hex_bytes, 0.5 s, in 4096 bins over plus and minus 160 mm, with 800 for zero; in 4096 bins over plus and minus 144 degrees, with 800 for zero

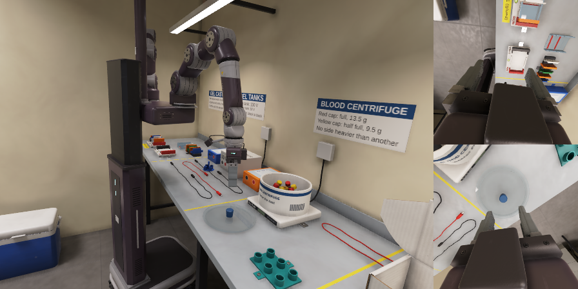R 72 311 780, 3 100 -6, -4 -6 -100, 55. L -461 168 1667, 0 100 -1, 93 0 36, 94. Base. Camera 464, 1 23 97, 100 -5 0

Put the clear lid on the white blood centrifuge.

7CA7D2AF88227DD8FA698800800800800800800000800800800
